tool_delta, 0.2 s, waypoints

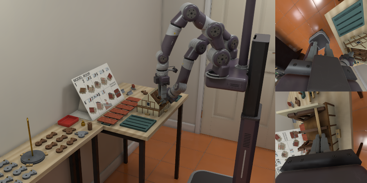R 175 874 1993, -43 70 57, 65 68 -34, 7. L 142 689 1665, 4 100 1, -35 1 94, 28. Base. Camera 948, 0 37 93, 100 0 0

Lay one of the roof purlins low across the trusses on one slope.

R500500500500500500515 L500500500 B500500500
